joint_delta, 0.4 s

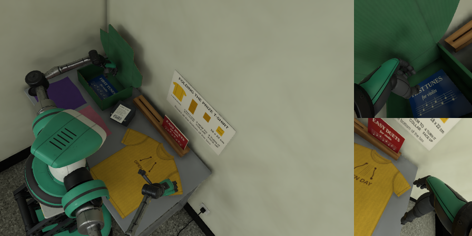R joints 53 112 -24 138 92 -58 38, 423 -301 164, 0 0 -100, 100 8 0, 96, tips 15 -12 123, 21 106 124, 4 106 125, -13 107 122, -28 104 102. L joints -18 84 47 102 77 -73 18, 504 505 126, -5 0 -100, -98 -17 5, 35, tips 15 -24 124, 21 -72 125, 4 -75 125, -12 -73 121, -28 -76 109. Torso joints 154. Base. Camera 14 -598 1534, 42 38 -82, 84 -51 19

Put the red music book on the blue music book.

R500500501500500500500500t500500500 L530512522552496461555497t500498500i500503500m500503500r500502500l500503500
